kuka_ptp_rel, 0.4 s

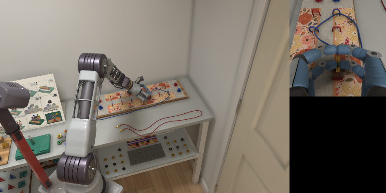R joints -21 47 94 108 -43 32, 985 88 45, 50 -50 -71, -69 -72 2, 0, tips 18 -8 130, 18 5 130, -18 9 131, -18 -9 131. Torso joints 376. Camera -12 -548 1082, 62 41 -66, 51 -86 -5

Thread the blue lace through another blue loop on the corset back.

PTP_REL {A1 -0.44, A2 0.42, A3 0.37, A4 -0.56, A5 -0.01, A6 1.24}
GRIP(12.5)
SET_thumb({thumb_x 0.0, thumb_y -9.1, thumb_z 2.2})
SET_index({index_x 0.0, index_y 13.2, index_z 3.0})
SET_middle({middle_x 0.0, middle_y 10.1, middle_z 2.2})
SET_ring({ring_x 0.0, ring_y -10.8, ring_z 2.3})
